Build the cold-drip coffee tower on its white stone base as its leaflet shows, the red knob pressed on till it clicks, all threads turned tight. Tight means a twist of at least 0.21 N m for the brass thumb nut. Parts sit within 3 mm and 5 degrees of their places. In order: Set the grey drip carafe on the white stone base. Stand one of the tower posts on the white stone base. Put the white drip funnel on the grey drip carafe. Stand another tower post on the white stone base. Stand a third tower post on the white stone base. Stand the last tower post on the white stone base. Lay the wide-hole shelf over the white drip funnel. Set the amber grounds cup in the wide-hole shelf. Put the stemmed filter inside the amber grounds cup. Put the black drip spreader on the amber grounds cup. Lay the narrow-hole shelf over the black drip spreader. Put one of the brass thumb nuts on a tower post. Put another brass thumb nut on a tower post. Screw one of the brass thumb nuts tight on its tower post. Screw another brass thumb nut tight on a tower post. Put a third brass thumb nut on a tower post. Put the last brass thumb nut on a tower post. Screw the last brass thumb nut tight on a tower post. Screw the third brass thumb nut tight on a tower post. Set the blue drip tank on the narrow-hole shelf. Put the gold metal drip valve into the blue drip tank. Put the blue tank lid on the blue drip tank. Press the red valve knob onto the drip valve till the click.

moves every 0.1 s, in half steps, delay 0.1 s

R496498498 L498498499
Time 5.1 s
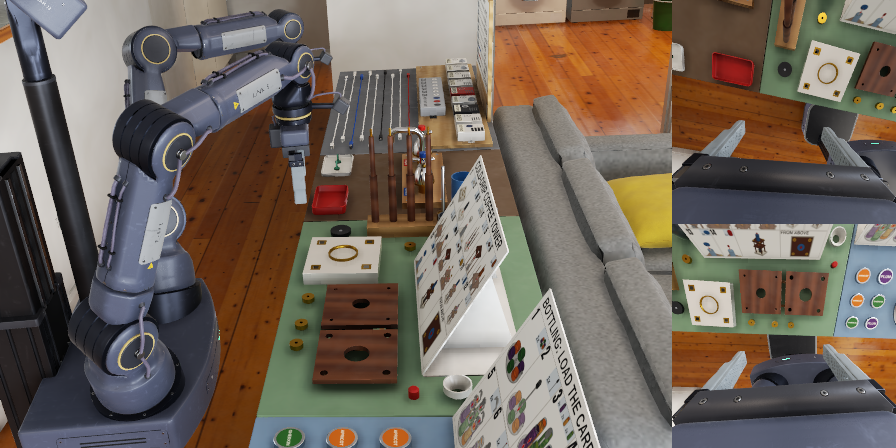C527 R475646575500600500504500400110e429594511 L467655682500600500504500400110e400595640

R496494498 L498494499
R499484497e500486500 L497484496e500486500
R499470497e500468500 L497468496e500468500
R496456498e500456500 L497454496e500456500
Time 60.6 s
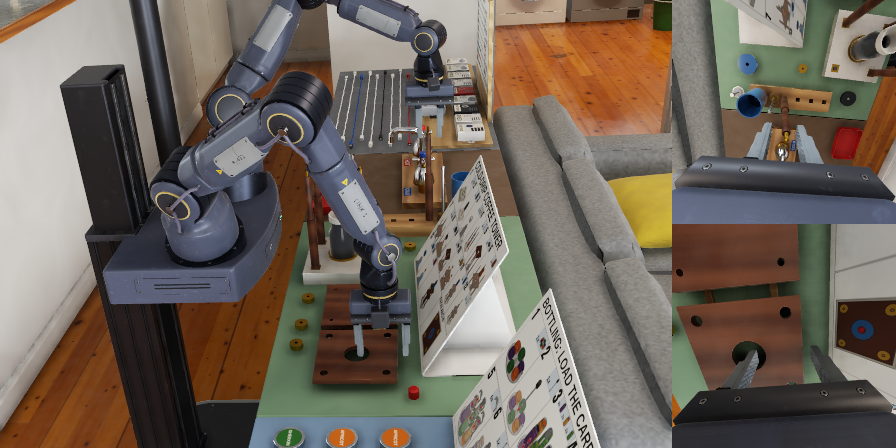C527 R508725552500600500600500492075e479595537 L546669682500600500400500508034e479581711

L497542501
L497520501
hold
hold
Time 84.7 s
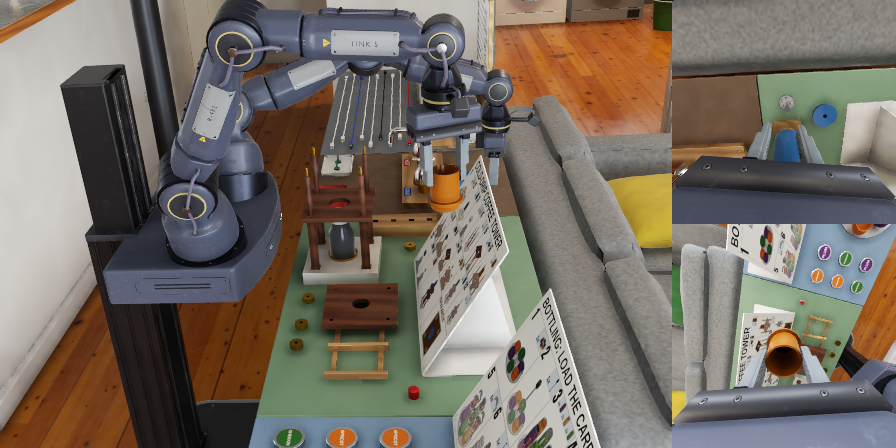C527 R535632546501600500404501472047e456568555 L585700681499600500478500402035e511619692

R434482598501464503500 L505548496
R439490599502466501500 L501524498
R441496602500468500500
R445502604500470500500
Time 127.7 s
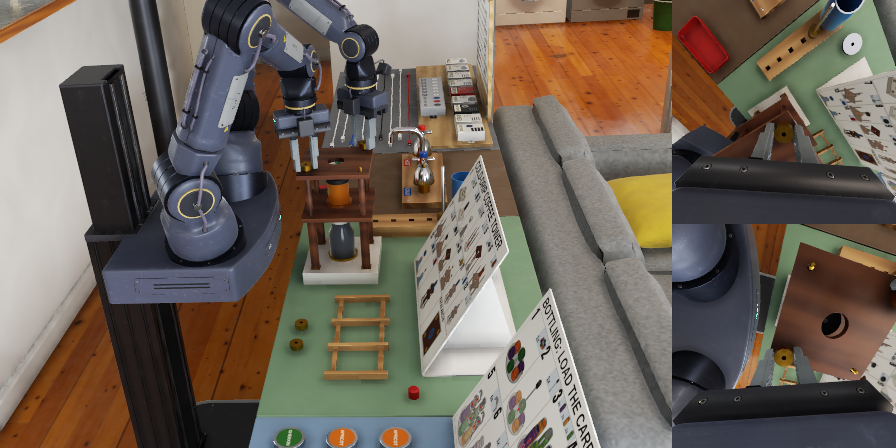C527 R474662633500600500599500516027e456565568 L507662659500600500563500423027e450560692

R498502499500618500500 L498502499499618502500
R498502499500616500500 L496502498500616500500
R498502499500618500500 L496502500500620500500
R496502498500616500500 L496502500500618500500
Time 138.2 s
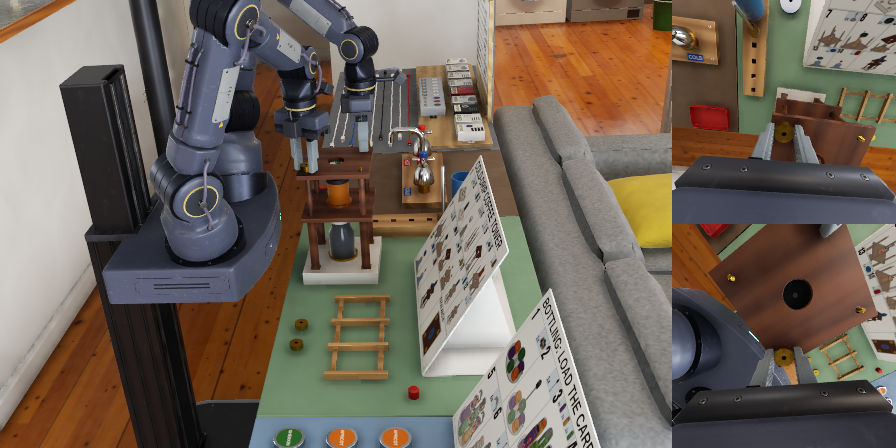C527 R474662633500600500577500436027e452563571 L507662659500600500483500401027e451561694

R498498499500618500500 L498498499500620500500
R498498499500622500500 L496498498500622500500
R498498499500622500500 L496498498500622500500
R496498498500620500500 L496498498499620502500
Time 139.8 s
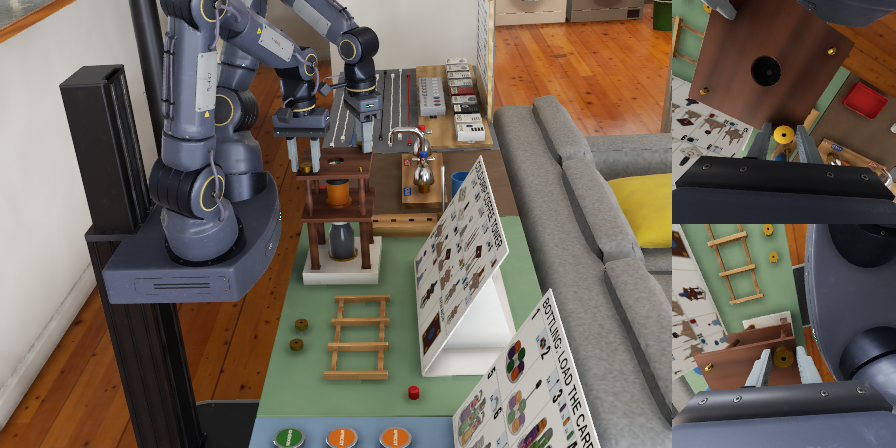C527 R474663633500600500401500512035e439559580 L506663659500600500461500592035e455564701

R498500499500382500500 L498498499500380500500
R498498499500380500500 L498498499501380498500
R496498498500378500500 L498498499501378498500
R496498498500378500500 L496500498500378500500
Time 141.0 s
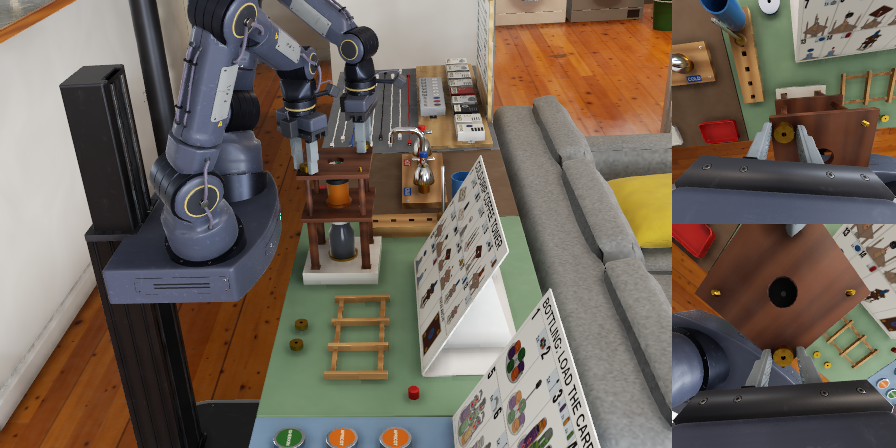C527 R474662633500600500577500436035e451562571 L507662659500600500483500401035e451561695

R498500499501380498500 L498500499500382500500
R498500499498380499500 L498498499500380500500
R498500499498380499500e532518483 L498498499500378500500
R497498501500378500500 L498498499500378500500
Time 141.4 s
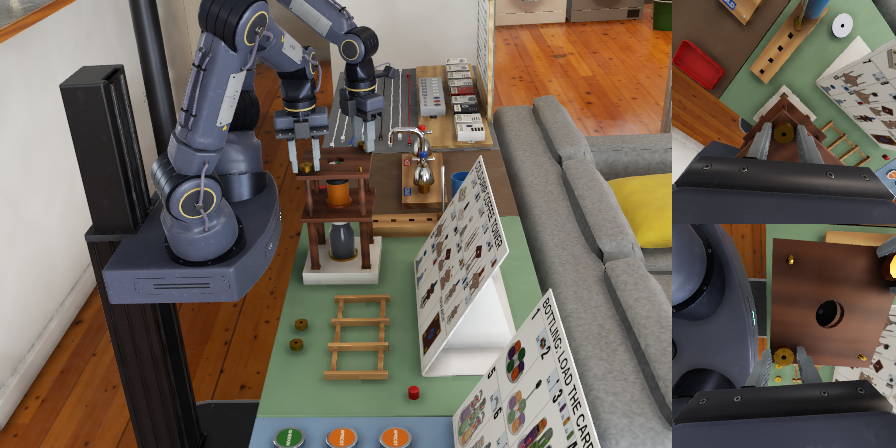C527 R474663633500600500599500515035e455564568 L507662659500600500562500422035e451560692

R498500499500378500500 L496500498501378498500
R498498499500380500500 L498498499501378498500
R496500500500388500500 L497498501500388500500
R498500499500428500500 L497498501500428500500
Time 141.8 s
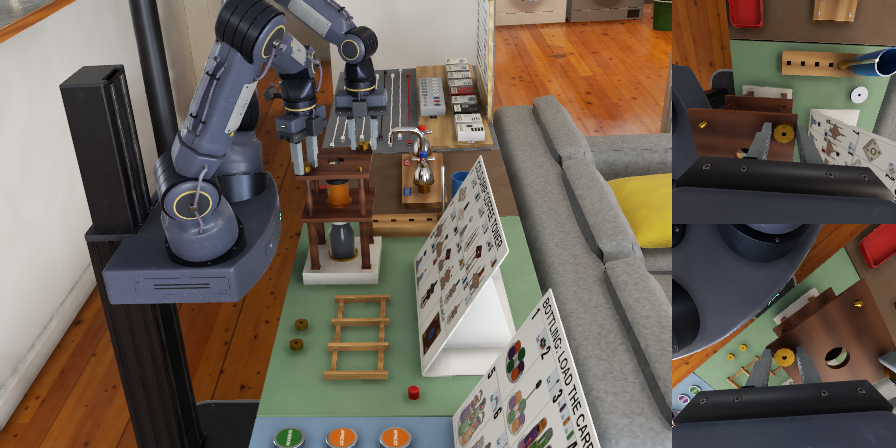C527 R474662633500600500553500585035e462568565 L507662659500600500600500497035e449560690

R498500499500470500500 L497500501500470500500
hold
hold
hold
hold
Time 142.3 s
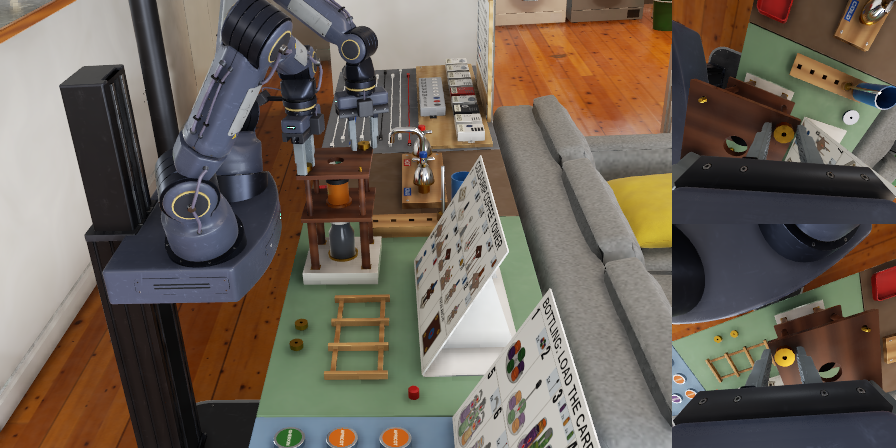C527 R474663633500600500533500594035e464570563 L507663659500600500598500519035e449560689

R497498501501500498487 L498498499500502500487
R497498501501508498500 L498498499500510500500
R498500499500548500500 L498498499500548500500
R498500499500592500500 L498498499500590500500
R498500499500614500500 L497498501500612500500
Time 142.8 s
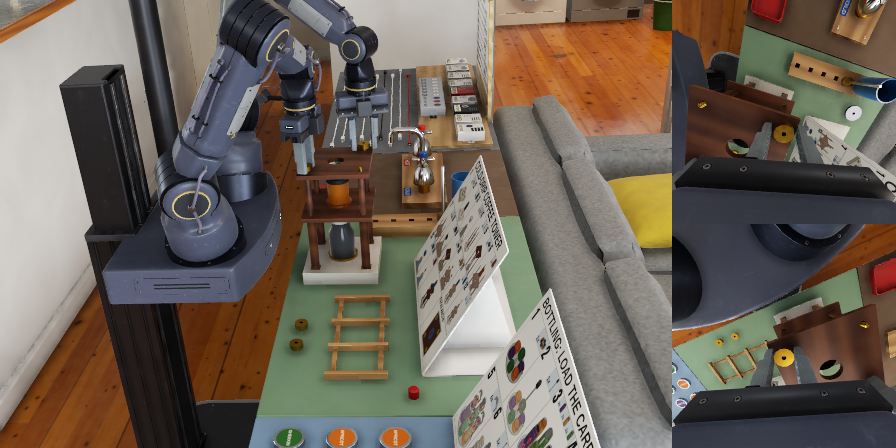C527 R474662633500600500545500589028e463569564 L507662659500600500600500505033e449560689

R498500499500622500500 L497500501500622500492
R498500499500620500491 L498500499500620500500
R498500499500620500500 L498500499500620500500
R498500499500618500500 L498500499500620500504
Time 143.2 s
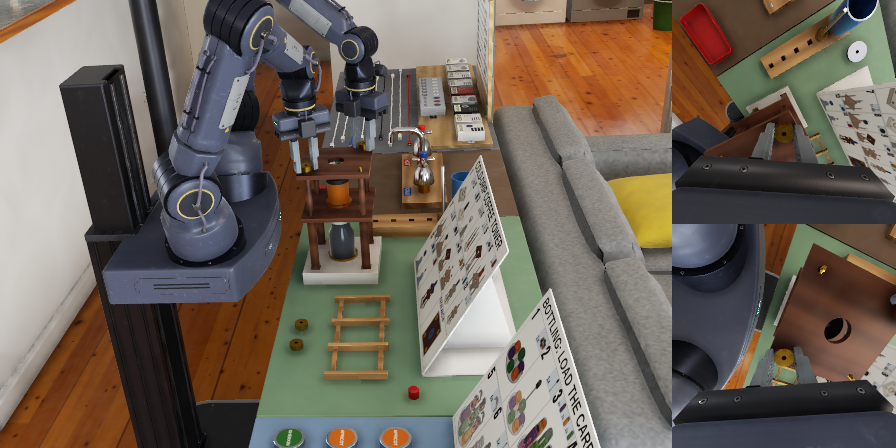C527 R474662633500600500596500527027e457565567 L507662659500600500571500430026e450560692

R497500501500620500500 L498500499500622500500
R497500501500620500500 L498500499500620500500
R498500499500620500500 L498500499500618500500
R498500499502622501500 L498500499500622500500
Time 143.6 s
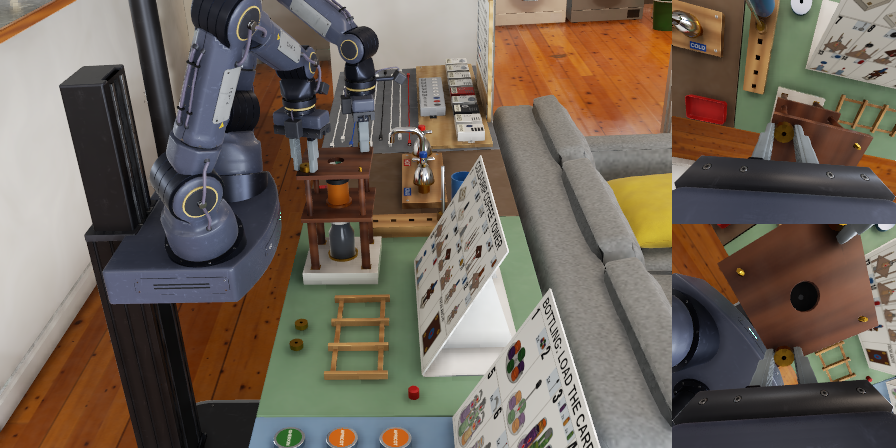C527 R474662633500600500584500446027e452563571 L507663659500600500495500400027e451561695

R498500499501620498500 L496500498500620500500
R497500501501620498500 L496500498499622502500
R498500499500622500500 L497500501499622502500
R498500499502620501500 L497500501498620499500e502500505
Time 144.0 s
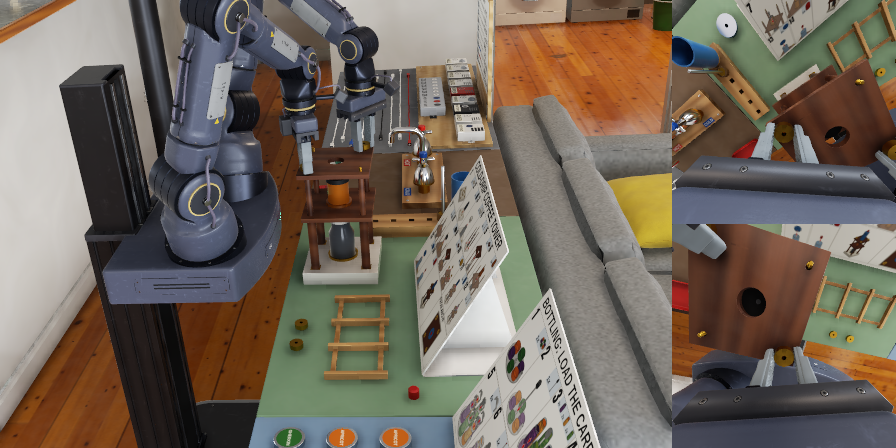C527 R474662633500600500513500401027e447561574 L507663659500600501420500439027e453562697

R496500498500622500500 L498500499498622499500
R496500500501620498500 L496498498500620500500
R498500499500620500500 L498498499500620500504
R498500499500622500500 L497500501500622500500
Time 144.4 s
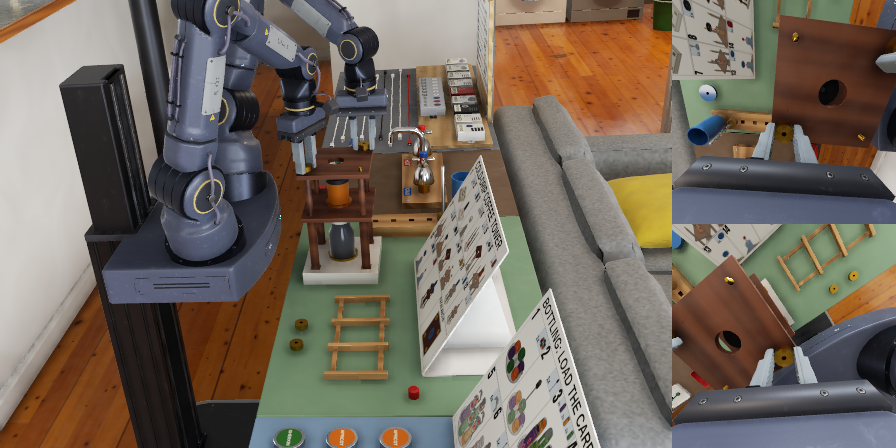C527 R474663633500600500434500425027e443559577 L507663659500600500402500519026e453562698

R498500499500620500500 L498500499500620500500
R496500498501620498500e485498510 L496500498500620500500
R496500498501612498510 L496500498500612500510
R498500499500574500508 L498500499500574500500
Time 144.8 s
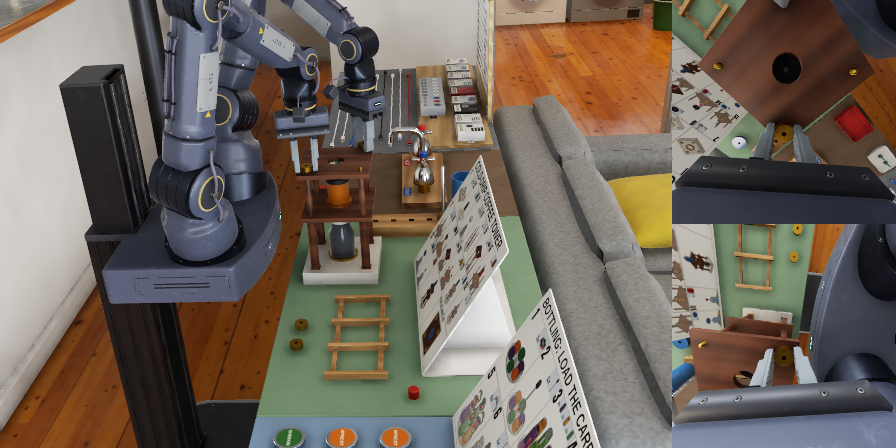C527 R474663633500600500400500500027e439559580 L507663659500600500450500587026e454563701

R498500499500520500500 L497498501500520500500
R498500499501458498500 L498498499500458500500
R497500501501408498500 L496498498500410500500
R498498499498384499500 L496498498500384500500
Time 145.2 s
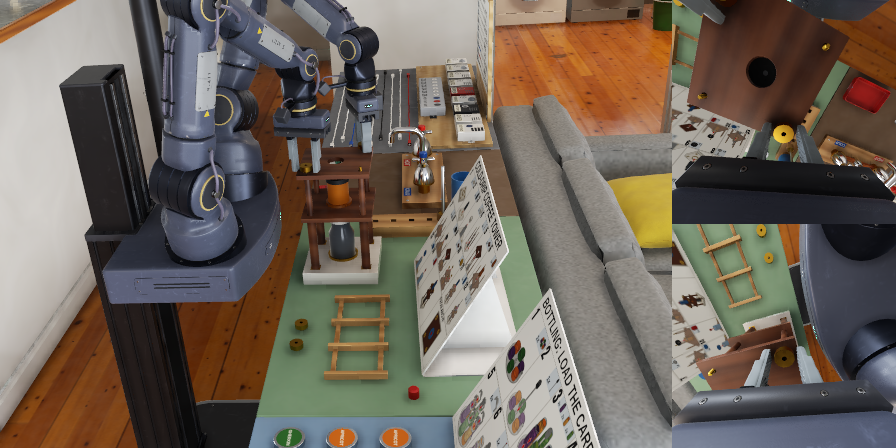C527 R474663633500600500402500521035e439558580 L507663659500600500469500595036e454563701

R498498499498378499500 L498498499500378500500
R498498499500380500500 L498498499500378500500
R496500498500380500500 L498500499501380498500
R498500499500380500500 L498500499501380498500
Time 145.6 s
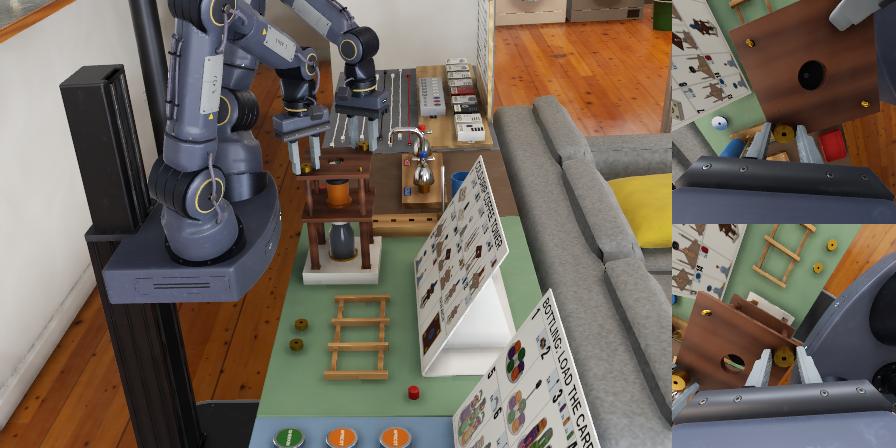C527 R474663633500600500419500442035e443559577 L507663659500600500409500541036e454563699

R498500499500380500500 L498500499500380500500
R497498501500378500500 L497498501500378500500
R497498501500380500500 L497498501500380500500
R498500499500380500500 L496498498500380500500
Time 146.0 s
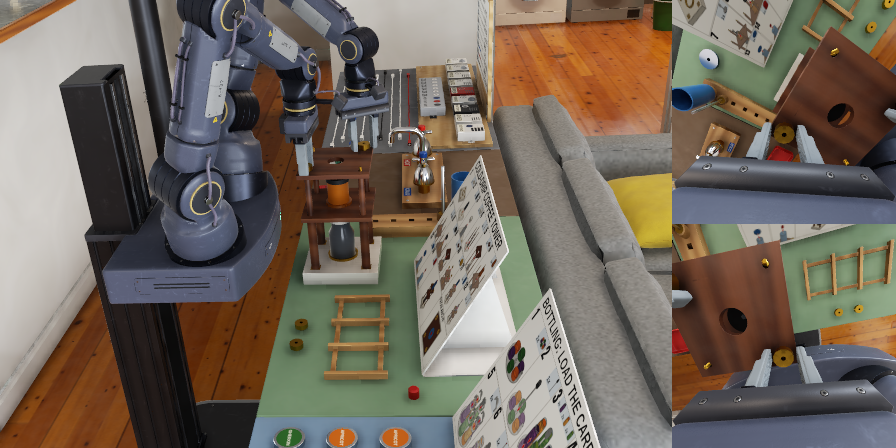C527 R474663633500600500491500400035e447561574 L507663659500600500409500458036e453562697

R498500499500380500500 L496500498500378500500
R498500499500378500500 L498500499500378500500
R498498499500378500500 L498498499500378500500
R498500499500378500500 L498498499500378500500e493496480
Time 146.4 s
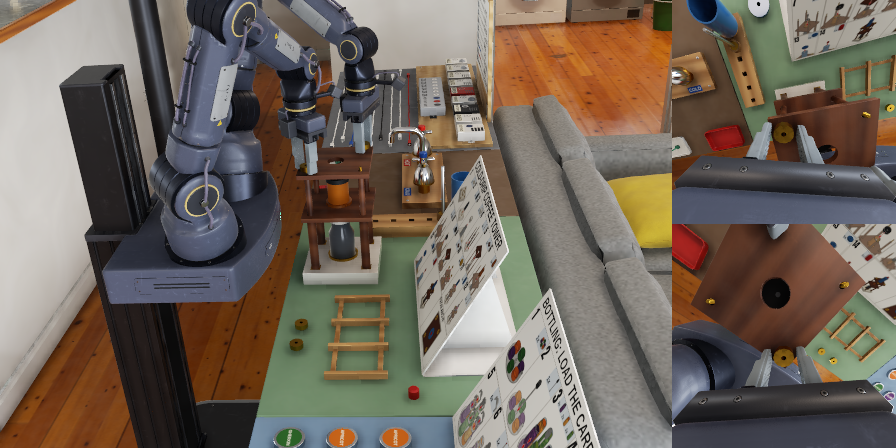C527 R474663633500600500569500428035e451562571 L507663659500600500472500404036e452561695

R498500499501378498500 L498498499500378500500
R496500498501378498500 L498498499500378500500
R496498498498378499500 L497498501500378500500
R497498501498378499500 L498500499500378500500
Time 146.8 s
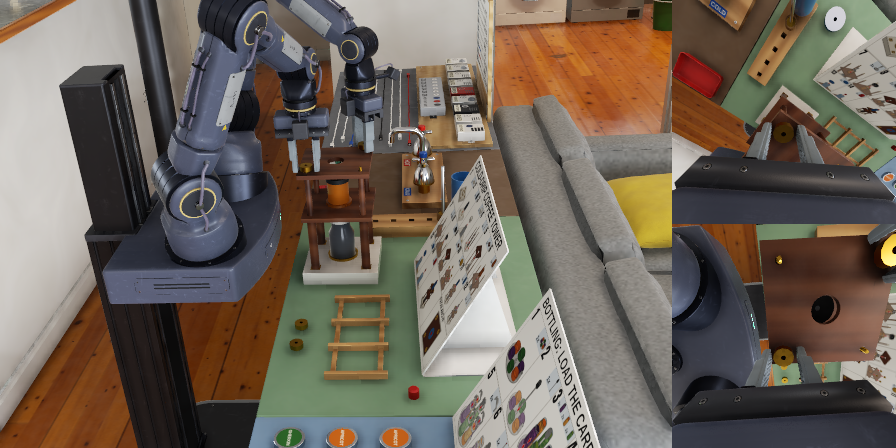C527 R474663633500600501600500505035e456565568 L507663659500600500554500416036e450560692

R499500502500380500500 L498500499500380500500
R498500499500380500500e536522481 L498498499500380500500
R498500499500388500487 L496498500500388500486
R498498499501428498500 L497500501502428501500
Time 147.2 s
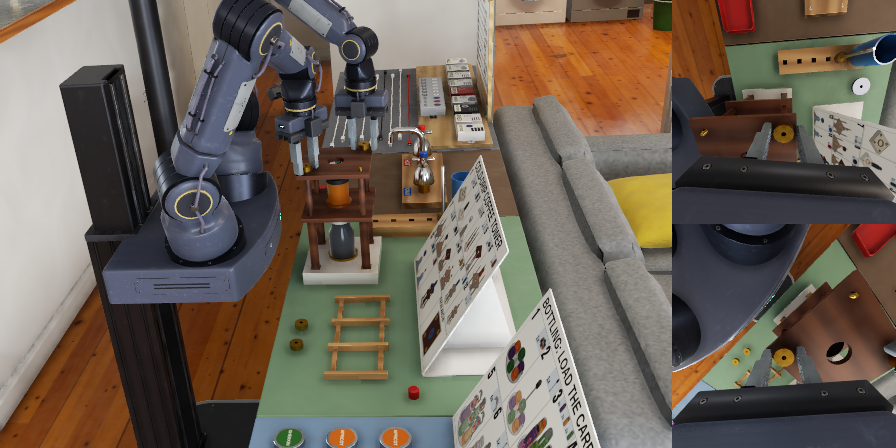C527 R474663633500600500561500579035e462568565 L507663659500600500599500486036e449560689

R497500501501478498500 L498500499502478501500
R496500500500544500500 L498498499500542500500
R497500501500592500491 L497498501498590499500
R498500499500616500500 L497498501498616499500
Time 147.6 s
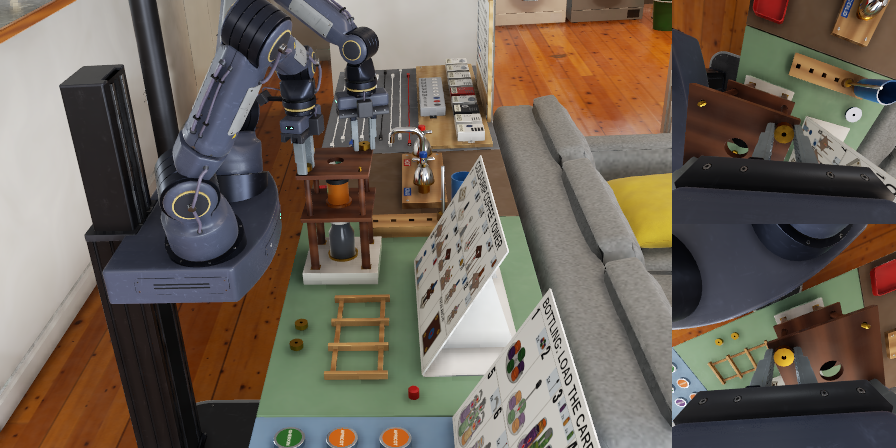C527 R474663633500600500544500590027e464569564 L507663659499600500600501507026e449560688

R498500499500620500500 L498498499500622500494
R498500499500620500500 L498498499500620500500
R498500499500620500500 L498498499500620500500
R498500499500620500500 L498498499498620499500
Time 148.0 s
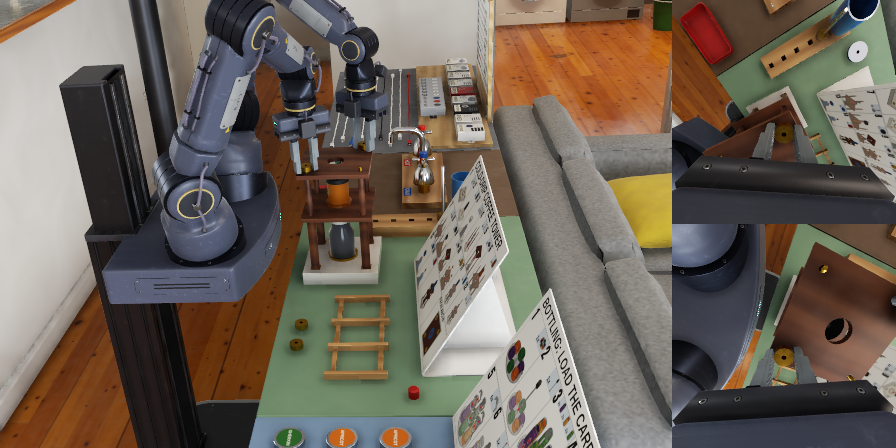C527 R474663633500600500596500527027e457565567 L507663659500600500571500430026e450560691

R498500499500620500500 L498498499500620500500
R498500499500620500500 L498498499500620500500
R498500499500620500500 L498498499500620500500
R498500499500622500500 L498498499500622500500
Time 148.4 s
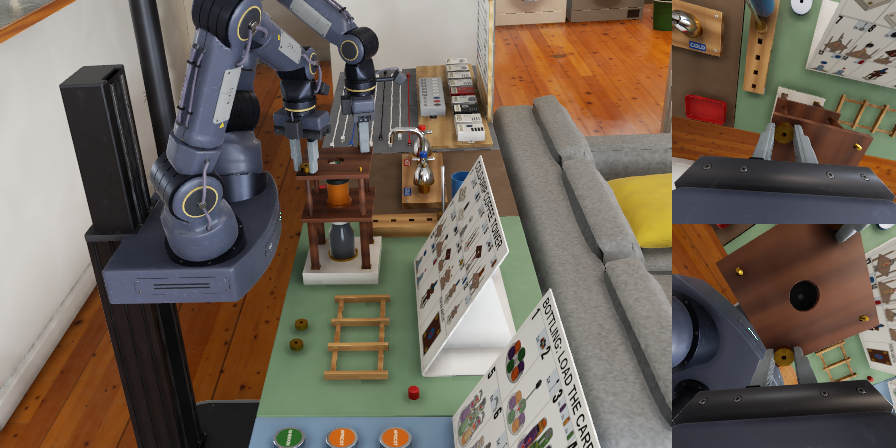C527 R474663633500600500584500445027e452563571 L507663659500600500495500400026e451561694

R498500499500620500500 L498498499500620500500
R498500499501620498500 L498498499500620500500
R498500499501620498500 L497498501500620500500
R498500499500620500500 L496498500499620502500
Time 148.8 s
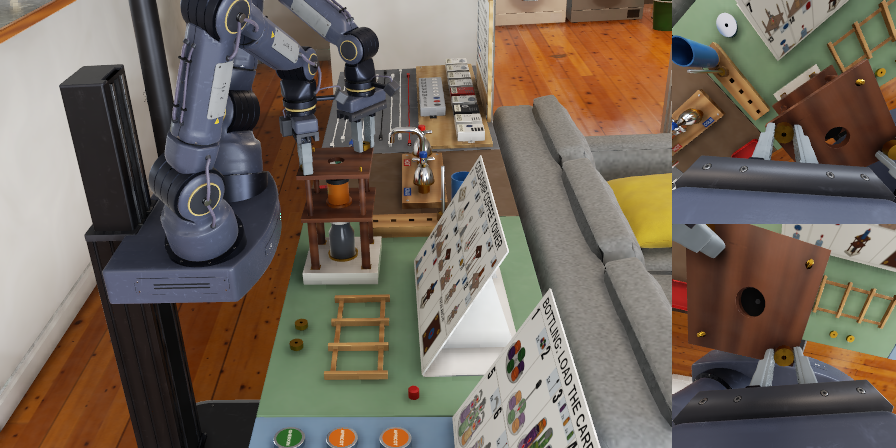C527 R474663633500600500513500401027e447561574 L507663659500600500421500439026e453562697

R498500499500620500500 L496498498499622502500
R498500499500620500500 L498500499500620500500
R496500498500620500500 L498500499500620500500
R498500499500620500500 L498500499500620500500
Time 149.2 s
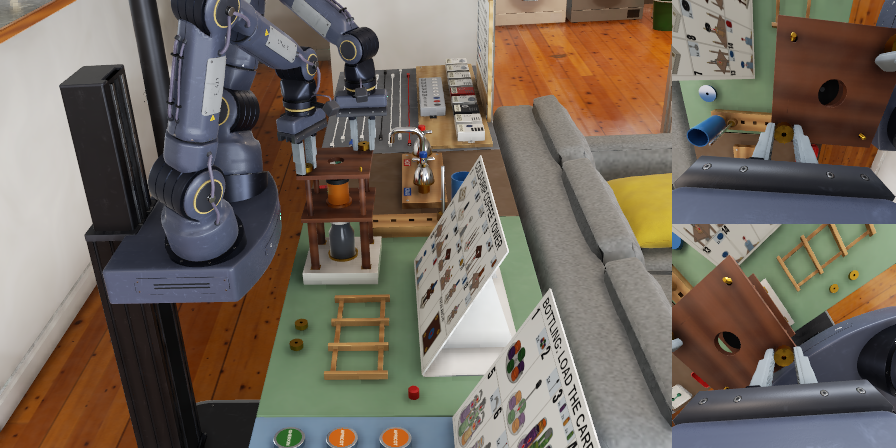C527 R474663633500600500433500425027e443560577 L507663659500600500402500520026e454563699

R497500501500620500500 L498500499500620500500
R497500501500622500500 L498500499500622500500
R496500498500612500500 L496500498500614500500
R496500498501572498500 L496500500500574500500
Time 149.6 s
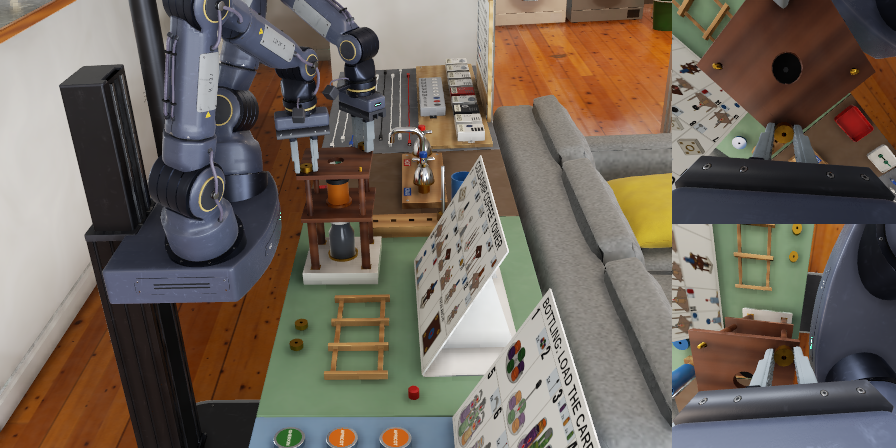C527 R474663633500600500400500501027e439559580 L507663659500600500451500587026e455564701

R496500498500528500500
R498500499500506500500
L498500499500500500500
hold
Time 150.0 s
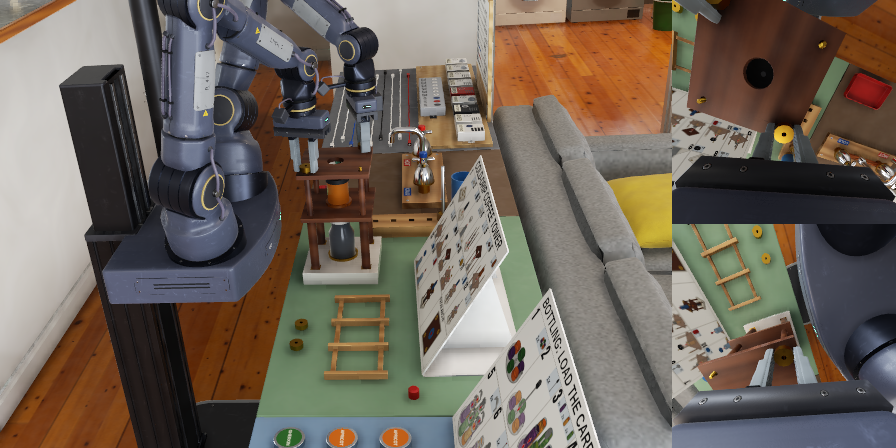C527 R474663633500600500406500533027e437558582 L507663659500600500481500598026e455564702

R498500499500498500510 L498498499500500500510
R498500499500498500508
hold
hold
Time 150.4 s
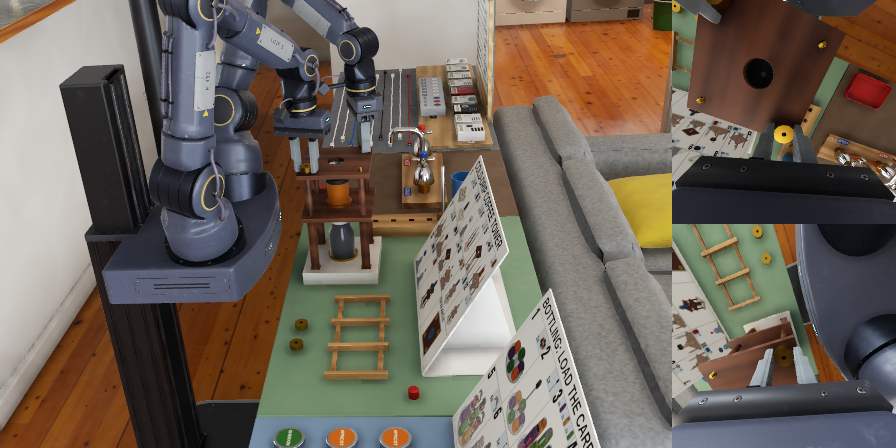C527 R474663633500600500406500533027e438558582 L507663659500600500481500598026e455564702

hold
hold
R496498500501492498500 L496498498500492500500
R496498500501452498500 L496498498500452500500
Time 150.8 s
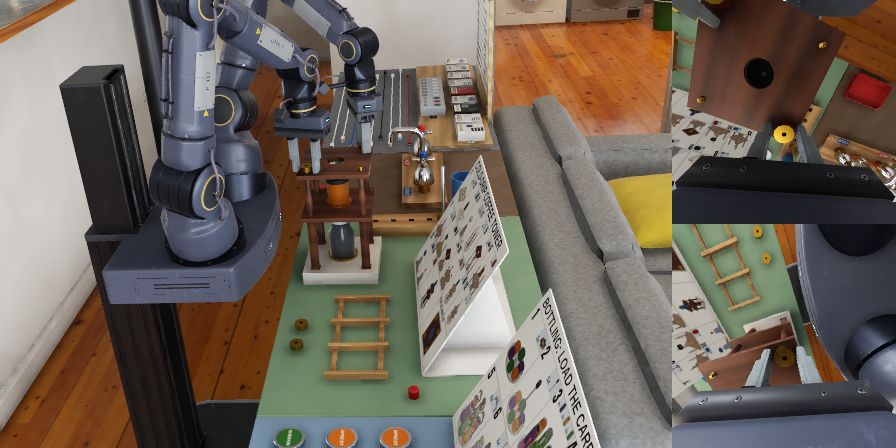C527 R474663633500600500405500532035e438558582 L507663659500600500481500598036e455564702

R498498499500408500500 L498498499500408500500
R499498497498382499500 L498500499500382500500e493494484
R498500499500378500500 L498500499500376500500
R496500500500376500500 L496498498500376500500
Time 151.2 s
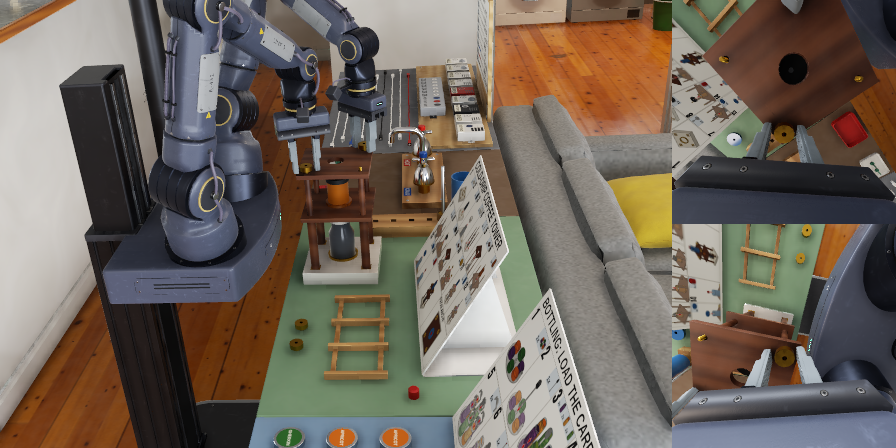C527 R474663633500600500405500470035e440559579 L507663659500600500426500568036e454563700

R498500499500376500500e529506481 L498498499500376500500
R498498499500376500500 L498500499500378500500
R498498499500378500500 L498500499502378501500
R498498499500378500500 L496498500502378501500
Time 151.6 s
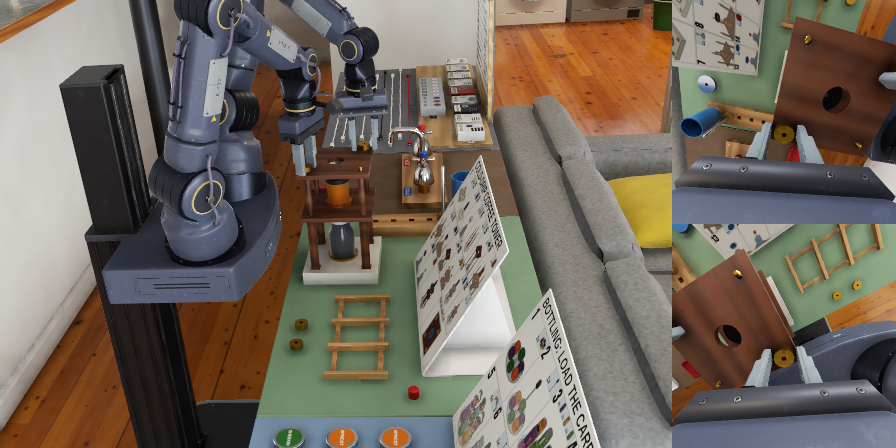C527 R474663633500600500463500407035e445560576 L507663659500600500401500486036e453562698

R498500499500378500500 L496498500501378498500
R498500499500378500500 L498498499501376498500
R497500501501380498500 L498498499500378500500
R498498499501376498500 L498500499500376500500
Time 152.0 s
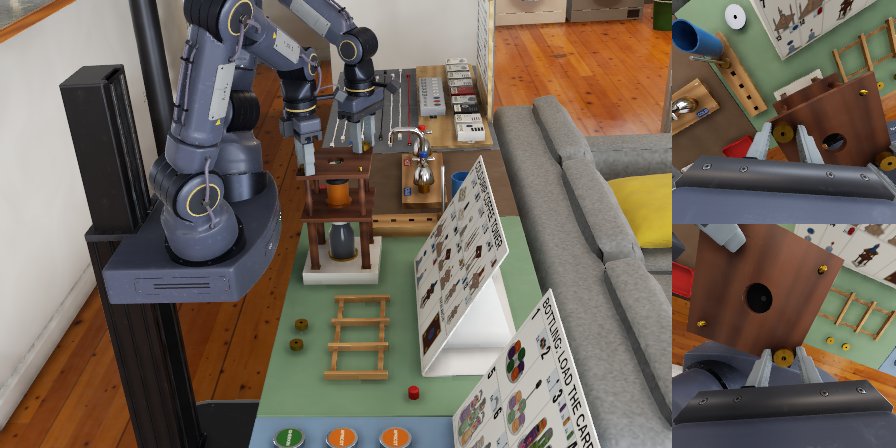C527 R474663633500600500547500412035e449562573 L507663659500600500447500415036e452561696

R498498499498378499500 L498500499500380500500
R498500499498378499500 L498498499500378500500
R497500501500376500500 L498498499500376500500
R496500498500376500500 L498498499500376500500
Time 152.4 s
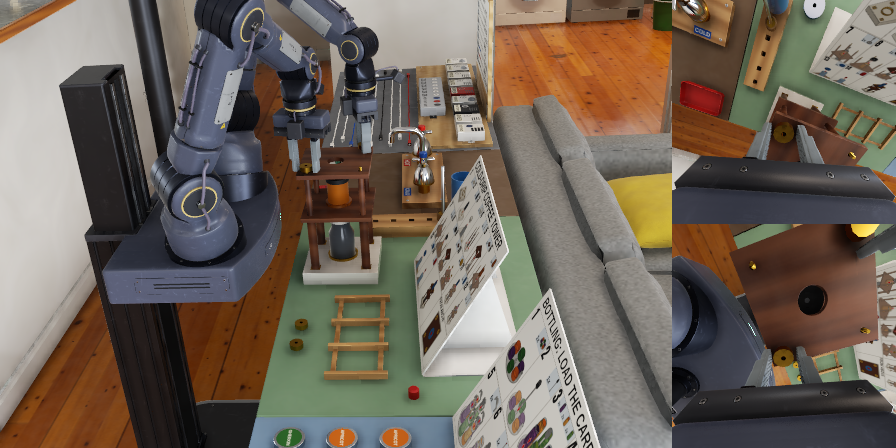C527 R474663633500600500598500479035e454563570 L507663659500600500530500405036e451561694

R498498499500386500487 L498498499500384500486
R498500499500428500500 L498498499500426500500
R497500501501470498500
hold
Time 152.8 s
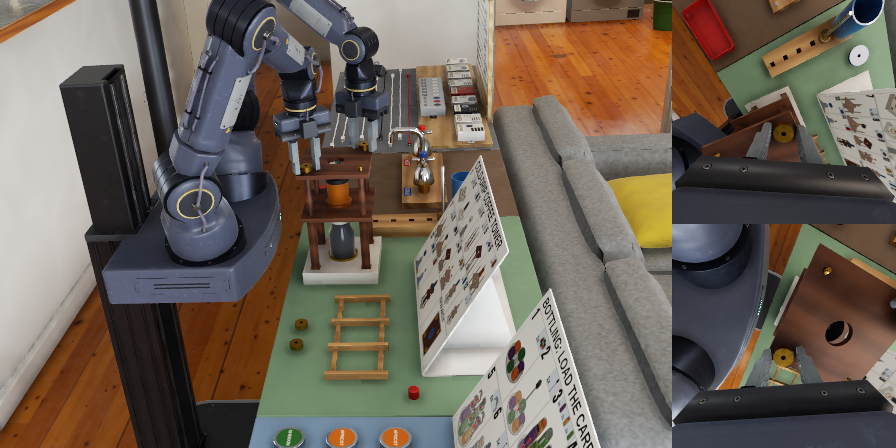C527 R474663633500600500590500543035e458566567 L507663659500600500583500444030e450560691

hold
hold
R498498499500508500492 L497500501501508498494
R498498499500548500500 L497500501501548498500
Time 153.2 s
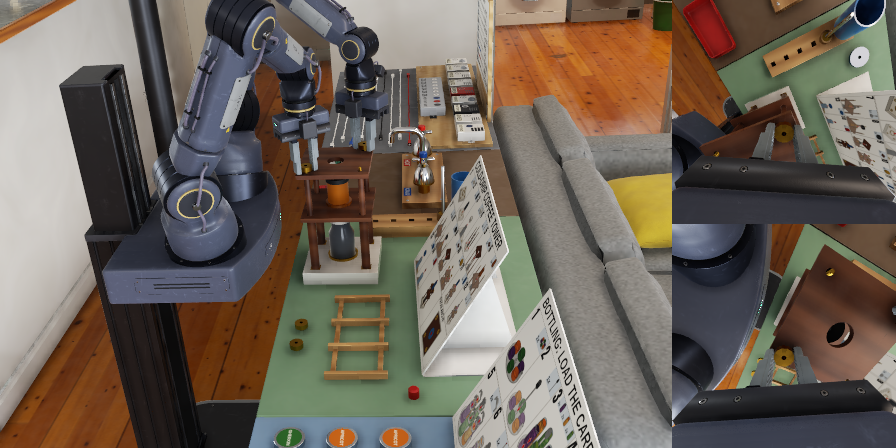C527 R474663633500600500590500543027e458566567 L507663659500600500582500443026e450560691

R498498499500594500500 L497500501500592500500
R498498499500618500500 L497500501500618500500
R498498499500624500500 L498500499500624500500
R498498499500622500500 L498500499500624500500
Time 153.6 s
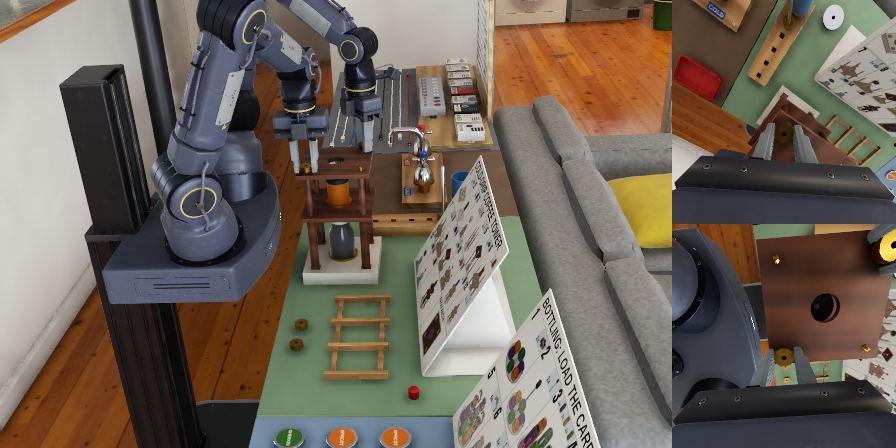C527 R474663633500600500598500480027e455564569 L507663659500600500532500405026e451561693

R497498501500624500500 L498500499500624500500
R498498499500622500500 L498500499500622500500
R498498499500624500500 L498500499500624500500
R498498499500622500500 L498500499500622500500
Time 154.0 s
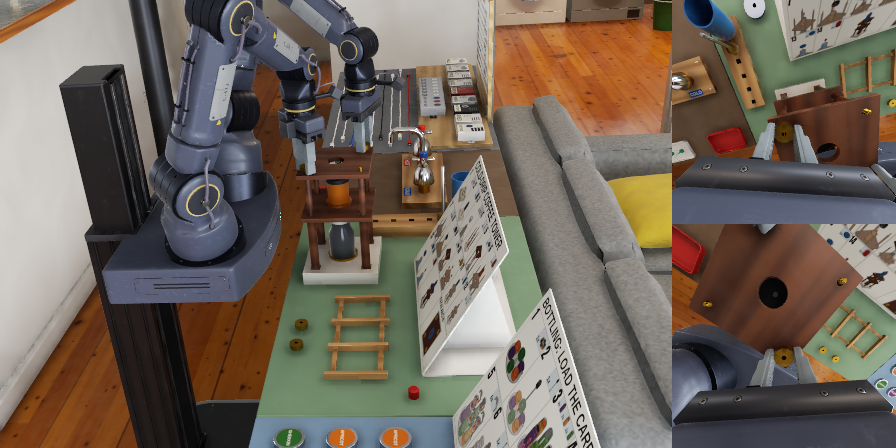C527 R474663633500600500548500413027e450562572 L507663659500600500448500414026e452561696

R498498499500618500500 L498500499500616500500
R498498499500574500500 L496500498500574500500
R498498499500532500500 L496500498500532500500
hold
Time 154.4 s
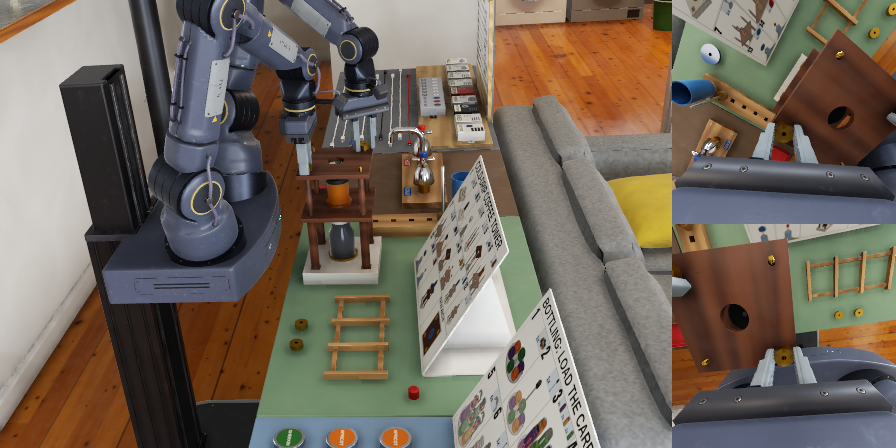C527 R474663633500600500485500401026e446560575 L507663659500600500407500464026e453562698

hold
R499498497501528498500 L496500498500530500500
R499498497501558498500 L496498498500558500500
R499498497500574500500 L496498498500574500500
